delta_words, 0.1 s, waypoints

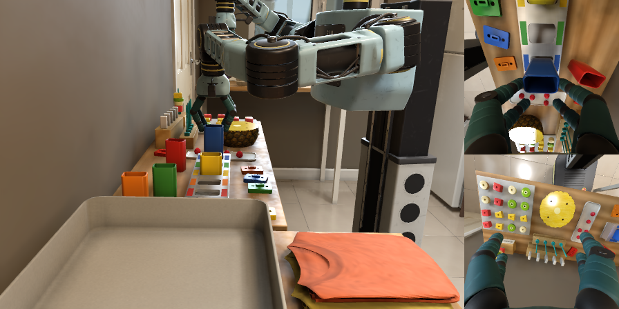R -23 82 1389, 0 100 0, 16 0 -99, 112, tips 19 -66 131, 19 66 131, -19 66 131, -19 -66 131. L -44 237 1043, 1 99 14, -100 1 1, 46, tips 19 30 131, 19 -32 131, -19 -26 131, -19 26 131. Base. Camera 367, 0 29 96, 100 -1 0

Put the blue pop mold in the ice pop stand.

R near 1 tipaway 0t500500500i500500500m500500500r500500500 L down 3 close 16t500492498i500513498m500507499r500493499 B500500500
